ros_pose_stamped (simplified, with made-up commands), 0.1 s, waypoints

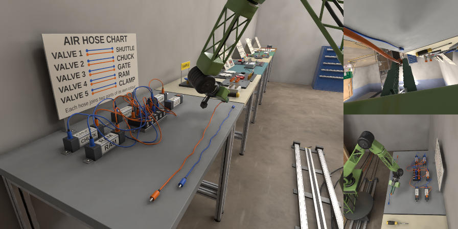R 655 -278 60, -30 -78 -55, 93 -36 0, 11. Base. Camera 472 704 371, 41 -83 -37, -90 -44 1
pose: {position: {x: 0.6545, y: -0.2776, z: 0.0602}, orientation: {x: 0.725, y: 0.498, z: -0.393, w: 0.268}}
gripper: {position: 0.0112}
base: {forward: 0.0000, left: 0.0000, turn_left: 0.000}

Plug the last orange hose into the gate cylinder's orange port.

pose: {position: {x: 0.6615, y: -0.2799, z: 0.0949}, orientation: {x: 0.791, y: 0.416, z: -0.398, w: 0.207}}
gripper: {position: 0.0002}
base: {forward: 0.0001, left: 0.0000, turn_left: 0.000}
